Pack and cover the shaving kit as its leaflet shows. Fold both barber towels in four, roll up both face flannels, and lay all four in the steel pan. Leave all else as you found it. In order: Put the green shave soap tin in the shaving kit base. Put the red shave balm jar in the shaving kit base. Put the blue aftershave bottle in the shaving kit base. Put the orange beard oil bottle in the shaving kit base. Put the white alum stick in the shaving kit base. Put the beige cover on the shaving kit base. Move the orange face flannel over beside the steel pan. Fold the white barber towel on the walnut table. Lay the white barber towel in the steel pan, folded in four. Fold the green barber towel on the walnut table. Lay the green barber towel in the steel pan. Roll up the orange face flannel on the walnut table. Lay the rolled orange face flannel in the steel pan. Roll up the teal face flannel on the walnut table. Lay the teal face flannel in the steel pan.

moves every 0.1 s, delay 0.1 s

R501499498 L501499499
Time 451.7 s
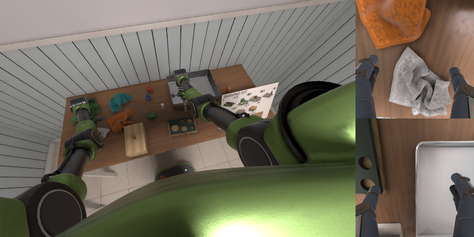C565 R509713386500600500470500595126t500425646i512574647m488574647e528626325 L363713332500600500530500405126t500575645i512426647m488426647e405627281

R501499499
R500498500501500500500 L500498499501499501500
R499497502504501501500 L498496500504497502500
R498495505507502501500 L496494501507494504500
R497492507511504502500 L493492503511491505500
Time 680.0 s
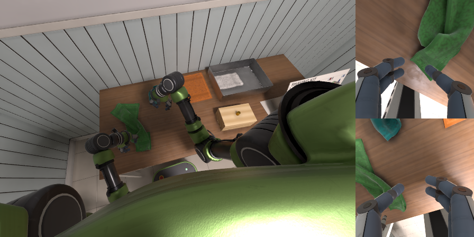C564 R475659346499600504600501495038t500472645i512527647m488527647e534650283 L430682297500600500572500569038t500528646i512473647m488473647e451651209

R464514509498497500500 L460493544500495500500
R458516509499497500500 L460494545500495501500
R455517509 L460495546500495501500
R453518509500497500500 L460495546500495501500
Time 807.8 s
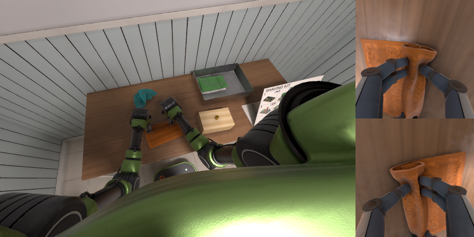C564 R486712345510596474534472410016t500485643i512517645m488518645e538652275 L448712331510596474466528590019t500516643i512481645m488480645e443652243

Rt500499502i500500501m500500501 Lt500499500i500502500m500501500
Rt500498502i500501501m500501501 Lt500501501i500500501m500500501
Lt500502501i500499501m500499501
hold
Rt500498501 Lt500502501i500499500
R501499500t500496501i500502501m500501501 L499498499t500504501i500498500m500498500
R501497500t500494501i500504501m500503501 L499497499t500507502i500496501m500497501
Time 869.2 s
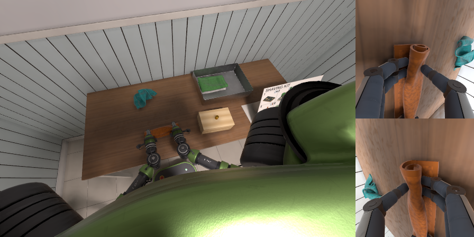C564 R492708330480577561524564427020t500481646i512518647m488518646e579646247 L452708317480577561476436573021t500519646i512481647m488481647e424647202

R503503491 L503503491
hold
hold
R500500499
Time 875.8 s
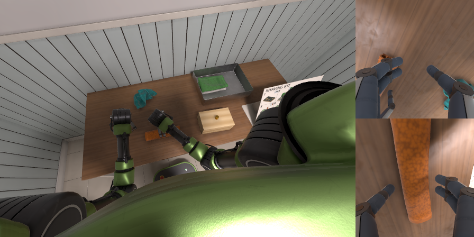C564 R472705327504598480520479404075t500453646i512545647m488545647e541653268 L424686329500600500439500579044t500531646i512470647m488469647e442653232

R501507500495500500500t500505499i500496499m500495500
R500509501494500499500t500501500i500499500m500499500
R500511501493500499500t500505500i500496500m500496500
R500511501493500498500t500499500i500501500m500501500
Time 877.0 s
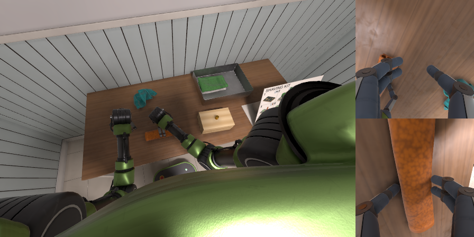C564 R472710326506595470519469407051t500466645i512535646m488535646e538652271 L424686329500600500439500579044t500531646i512470647m488469647e442653232

R501501498t500501501i500498501m500498501
R501501498501500500500t500502501i500499501m500499501
R501501497502500501500t500505500i500497500m500497500
R501501497t500509498i500493499m500493499
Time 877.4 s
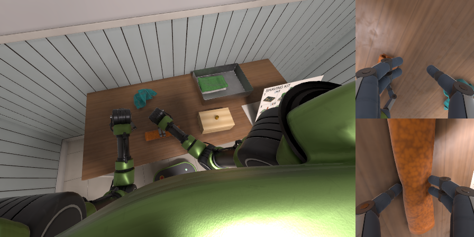C564 R472711326506596471519471406046t500469645i512532646m488532647e538653270 L424686329500600500439500579044t500531646i512470647m488469647e442653232

R501501497t500509498i500493499m500492499
R501501498501500500500t500507499i500493499m500493499
R501501498502500500500t500506499i500494499m500494499
R501501498t500505500i500495500m500495500
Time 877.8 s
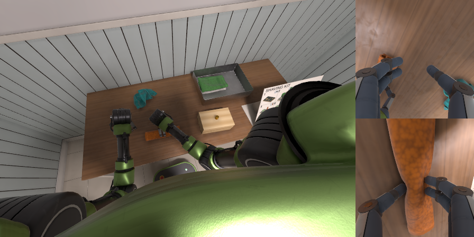C564 R472711326506596473519472406028t500479643i512524645m488524645e539653270 L424686329500600500439500579044t500531646i512470647m488469647e442653232

R501501497t500505500i500495500m500496500
R501501497501500500500t500504500m500496500
R501501497502500501500t500504499i500495499m500495499
R500500498503500501500t500504499m500495499
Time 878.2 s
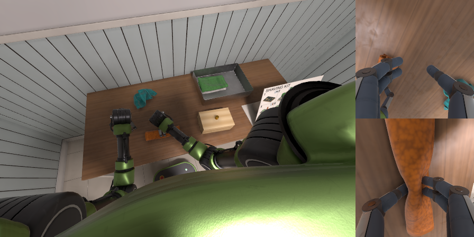C564 R472712325505596474519474406019t500484643i512520645m488520645e540653269 L424686329500600500439500579044t500531646i512470647m488469647e442653232

R500500498503500501500i500496499
R500499499504500501500t500503500i500496500
R501499499504500501500m500497500
R501499499504500501500m500496500
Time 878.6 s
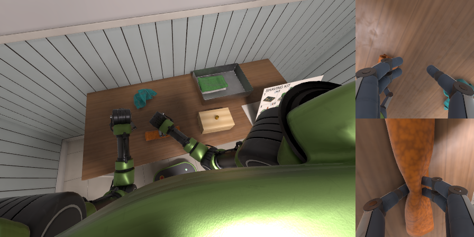C564 R472712325505597477520477405015t500485643i512518645m488518645e541653268 L424686329500600500439500579044t500531646i512470647m488469647e442653232

R501499499504500501500t500503499i500496499
Rt500504499i500496499m500495499
Ri500496499
Ri500496499
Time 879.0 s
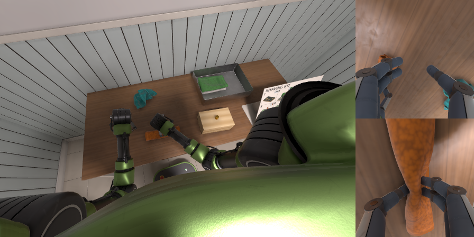C564 R472712325504598481520481404013t500486643i512517645m488517646e543653267 L424686329500600500439500579044t500531646i512470647m488469647e442653232

hold
Ri500496499m500495499
Rt500504499
hold
R500499499502500500500i500496499
R500498498504500501500i500495499
R500497498506500501500
R501496497507500502500t500504499
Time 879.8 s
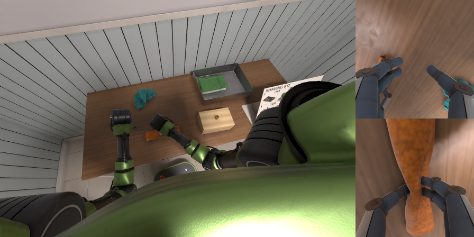C564 R472711325504598483520482404012t500487643i512517645m488516646e543653266 L424686329500600500439500579044t500531646i512470647m488469647e442653232

R501494497508500502500
R502492495509500502500
R501490494510500502500t500505499m500495499
R501488494511500502500
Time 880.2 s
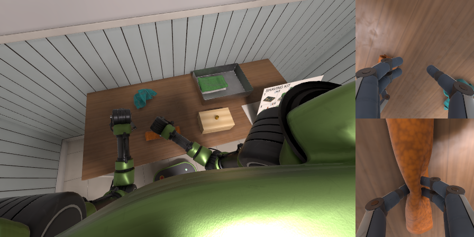C564 R472710324502600492520492402012t500487644i512516646m488516646e547653263 L424686329500600500439500579044t500531646i512470647m488469647e442653232

R502486494509500502500i500495499m500495498
R502483494507500502500t500505498m500494498
R502481494506500501500
R502480494505500501500t500506498
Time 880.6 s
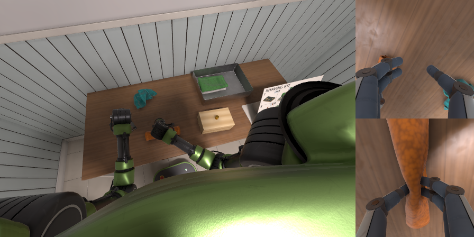C564 R473705323499600502520502402011t500487644i512515646m488515646e551653261 L424686329500600500439500579044t500531646i512470647m488469647e442653232

R501480495
R501481497
R501481498i500495499
R501481499
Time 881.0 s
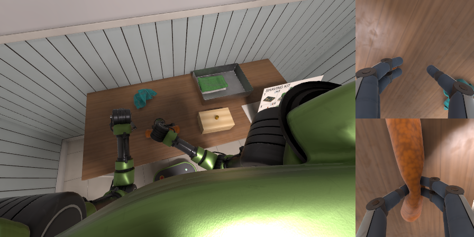C564 R473700322499600505520505402011t500487644i512515646m488515646e552653260 L424686329500600500439500579044t500531646i512470647m488469647e442653232

R500481499
R500482499
R500486499i500495498
hold
